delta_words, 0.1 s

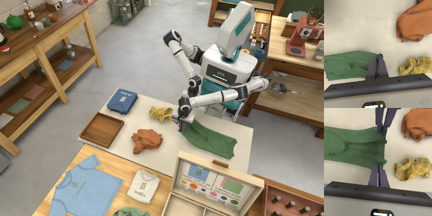R 180 1097 873, -8 98 -17, -91 0 42, 4. L 129 1098 747, 2 100 5, -91 0 42, 7. Base. Camera 2018, 0 76 64, 100 0 0

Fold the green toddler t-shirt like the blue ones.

R up 19 tipaway 0 open 2 L up 20 tipaway 0 close 1 B500500500
